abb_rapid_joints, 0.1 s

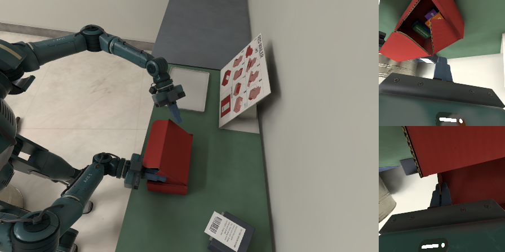R joints 82 5 -119 89 -1 -85 120, 590 13 113, 99 -3 -16, 3 100 1, 2. L joints 81 53 -80 83 103 -50 -27, 616 224 174, 45 -53 -72, 77 64 0, 0. Torso joints 353. Base. Camera 648 -332 867, 1 61 -79, 99 8 8
T_ROB_R: MoveAbsJ [82.1,5.3,-118.9,89.1,-0.7,-85.2,119.7], vmax, fine, tool0;
T_ROB_R: g_MoveTo 2.0;
T_ROB_L: MoveAbsJ [80.7,52.9,-80.5,82.8,102.6,-50.4,-27.2], vmax, fine, tool0;
T_ROB_L: g_MoveTo 0.0;
Set_torso [352.8];
Set_base [0.0,0.0,0.0];

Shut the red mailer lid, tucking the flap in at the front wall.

T_ROB_R: MoveAbsJ [82.0,5.1,-119.0,88.9,-1.1,-85.6,119.9], vmax, fine, tool0;
T_ROB_R: g_MoveTo 0.0;
T_ROB_L: MoveAbsJ [82.2,45.5,-80.5,79.4,102.7,-56.9,-30.5], vmax, fine, tool0;
Set_base [0.2,0.2,0.0];
